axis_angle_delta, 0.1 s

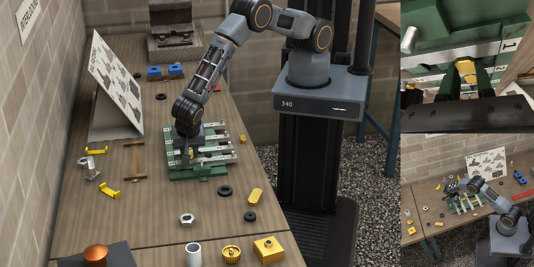R 464 -300 44, -35 -17 -92, 44 -90 0, 27. Base. Camera 1736 211 874, -82 -30 -49, -32 95 -4

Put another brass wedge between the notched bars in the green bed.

position: 0.0 0.0 -0.5; rotation: -0.27 -0.93 -0.26 0.1; gripper: 0.0
base: 0.0 0.0 0.0
